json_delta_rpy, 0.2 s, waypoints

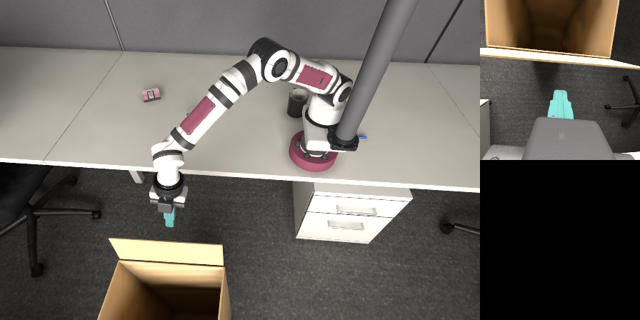R 428 350 84, 15 14 -98, 99 0 16, 0. Camera 216 648 722, 5 -64 -77, -100 -8 0

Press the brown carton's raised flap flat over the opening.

{"arm": {"position": {"x": -0.8, "y": -0.9, "z": -1.3}, "rotation": {"roll": 0.3, "pitch": 0.0, "yaw": -0.8}}}
